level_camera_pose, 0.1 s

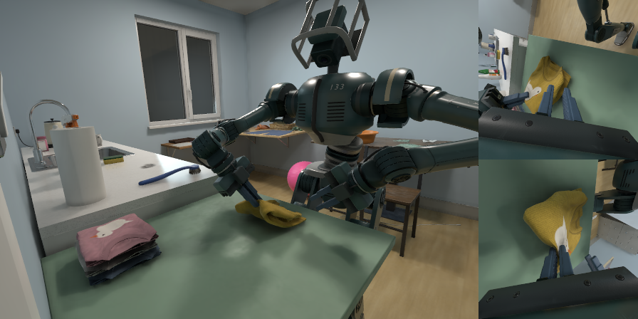R 35 262 608, 60 80 5, 62 -50 61, 6. L 200 262 583, -55 62 57, 47 79 -40, 18. Base. Camera 1182, -1 23 97, 100 5 0
R509566402560580505562450561006 L550566396445562557547579460018 B500500500

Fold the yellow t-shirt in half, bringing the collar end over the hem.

R508561401560580505562450561007
